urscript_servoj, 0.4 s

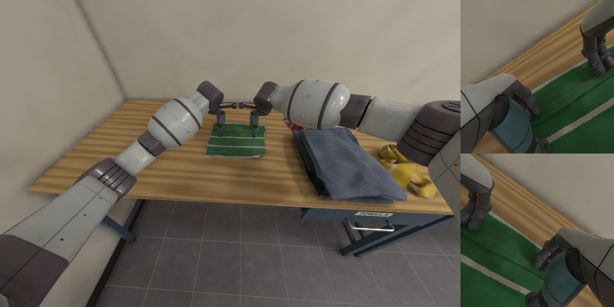R joints 117 29 -96 81 59 -63 60, 909 -60 835, -8 0 -100, 100 2 -8, 50, tips 21 22 153, 30 93 154, 6 93 154. L joints 87 25 -48 83 33 -84 40, 904 118 833, -8 0 -100, -100 -3 8, 50, tips 21 -23 153, 30 -93 155, 6 -93 154. Torso joints 374. Base. Head 5 45. Camera 236 7 1326, 70 6 -71, 9 -100 0
servoj([2.0339, 0.4980, -1.6697, 1.4088, 1.0263, -1.0932, 1.0504]) # right
rq_move(147) # right
set_thumb([0.021, 0.022, 0.153]) # right
set_index([0.030, 0.093, 0.154]) # right
set_middle([0.006, 0.093, 0.154]) # right
servoj([1.5232, 0.4397, -0.8371, 1.4552, 0.5835, -1.4633, 0.7014]) # left
rq_move(147) # left
set_thumb([0.021, -0.023, 0.153]) # left
set_index([0.030, -0.093, 0.155]) # left
set_middle([0.006, -0.093, 0.154]) # left
set_torso([0.374])
set_base([0.000, 0.000, 0.0000])
set_head([0.0875, 0.7854])

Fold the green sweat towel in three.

servoj([2.0306, 0.5197, -1.6682, 1.4618, 1.0095, -1.1116, 1.0794]) # right
rq_move(146) # right
set_thumb([0.021, 0.023, 0.153]) # right
set_middle([0.006, 0.093, 0.155]) # right
servoj([1.5021, 0.4570, -0.8316, 1.5101, 0.5815, -1.4869, 0.7207]) # left
set_thumb([0.021, -0.022, 0.153]) # left
set_middle([0.006, -0.094, 0.155]) # left
